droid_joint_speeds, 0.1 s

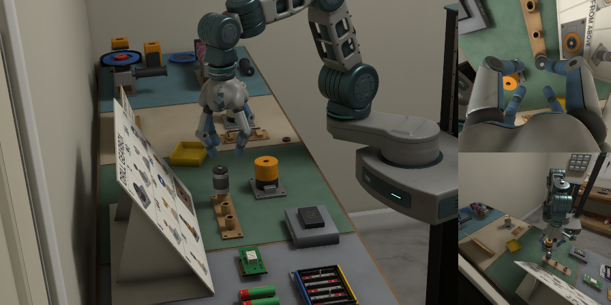R joints 61 -69 12 93 -1 75 86, 512 -89 146, 0 0 -100, 22 -98 0, 59, tips 0 -39 158, 39 0 158, 0 39 157, -39 0 158. Torso joints 588. Base. Camera 1201 1320 838, -40 -82 -41, -88 46 -6

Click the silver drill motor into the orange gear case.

[-0.10, 0.18, 0.22, -0.25, -0.12, 0.09, -0.56, 0.63, 0.000, 0.000, 0.000, 0.000, 0.000, 0.000, 0.000, 0.000, 0.000, 0.000, 0.000, 0.000, 0.000, 0.000, 0.000, 0.00]
